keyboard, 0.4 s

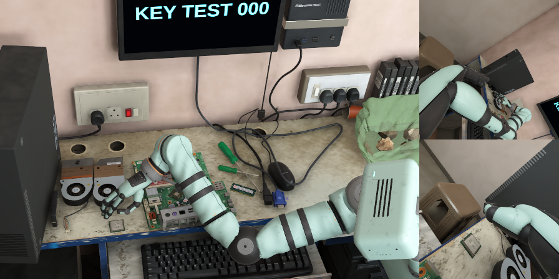R -135 1178 1025, -21 97 -12, -86 -24 -45, 5, tips 40 72 67, 18 89 104, 3 90 105. L 189 975 582, -17 -17 97, 96 -25 13, 81, tips 13 10 103, 18 -89 104, 3 -89 105. Camera 1227, 4 67 74, 100 -7 0

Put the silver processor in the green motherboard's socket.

R> a1 f3 x1 L> d1 f16
